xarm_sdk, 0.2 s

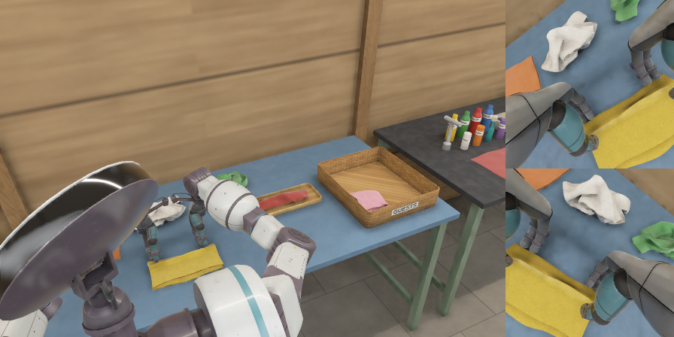R 786 -288 849, -57 0 -82, 82 0 -57, 37, tips 21 29 153, 30 87 154, 6 86 155. L 787 -108 847, -56 -1 -83, -83 1 56, 36, tips 21 -29 153, 30 -86 155, 6 -86 154. Base. Camera -343 -73 1898, 78 -30 -55, -38 -92 -4
right.set_servo_cartesian([786.0, -287.7, 848.9, -145.3, -0.1, 90.0])
right.set_gripper_position(263)
right.move_thumb(21.3, 29.3, 153.0)
right.move_index(29.9, 86.6, 154.4)
right.move_middle(5.7, 86.3, 154.7)
left.set_servo_cartesian([787.4, -108.1, 846.7, 145.7, -0.5, -90.0])
left.set_gripper_position(259)
left.move_thumb(21.1, -29.5, 153.0)
left.move_index(29.9, -86.3, 154.6)
left.move_middle(5.8, -86.1, 154.3)
base.move(0.0, 0.0, 0.0)

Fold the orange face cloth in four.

right.set_servo_cartesian([785.9, -287.7, 849.0, -145.6, -0.3, 90.0])
right.set_gripper_position(258)
right.move_thumb(21.2, 29.6, 153.1)
right.move_index(29.9, 86.4, 154.5)
right.move_middle(5.8, 86.2, 154.7)
left.set_servo_cartesian([787.1, -108.3, 846.5, 145.7, -0.5, -90.0])
left.set_gripper_position(253)
left.move_thumb(21.0, -29.8, 153.0)
left.move_index(29.8, -85.9, 154.6)
left.move_middle(5.9, -86.8, 154.3)
base.move(0.0, -0.1, 0.0)
